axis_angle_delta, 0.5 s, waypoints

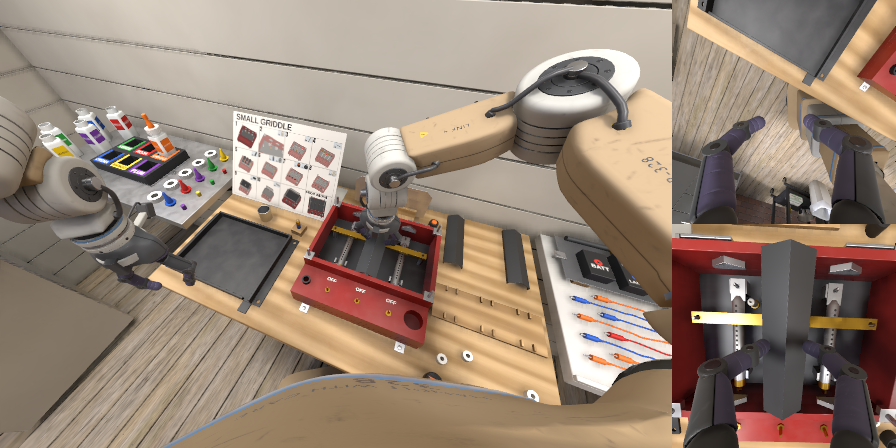R 433 -176 956, 23 -13 -97, -50 -86 0, 38, tips 0 -24 144, 0 30 146. L 326 272 1054, 0 0 -100, 0 -100 0, 44, tips 0 31 146, 0 -30 147. Base. Camera 93 -11 1457, 63 -10 -77, -15 -99 0

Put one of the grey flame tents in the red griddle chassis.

right position: 0.0 -0.2 0.0; rotation: 1.00 0.02 0.04 0.1; gripper: 2.3; thumb: 0.0 3.2 -1.5; index: 0.0 -4.9 -2.7
left position: 0.0 0.0 0.0; gripper: 4.4; thumb: 0.0 0.0 0.0; index: 0.0 -0.1 0.0
base: 0.0 0.0 0.0
